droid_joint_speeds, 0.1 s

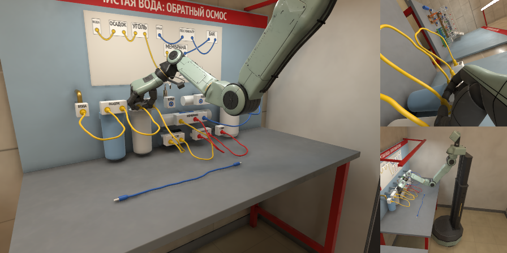R joints 8 28 90 37 -83 -83, 749 31 237, 48 -6 -87, 28 95 9, 4, tips 22 39 128, 25 69 131, 8 54 76, -14 51 67. Torso joints 733. Base. Camera -41 609 396, 64 -73 -24, -76 -65 -1

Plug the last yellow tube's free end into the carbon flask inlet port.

[-0.01, -0.04, 0.08, 0.00, -0.08, 0.08, 0.97, 0.000, 0.000, 0.000, 0.005, 0.013, 0.000, 0.000, 0.000, 0.000, 0.000, 0.000, 0.000, 0.000, 0.000, 0.000, 0.00]
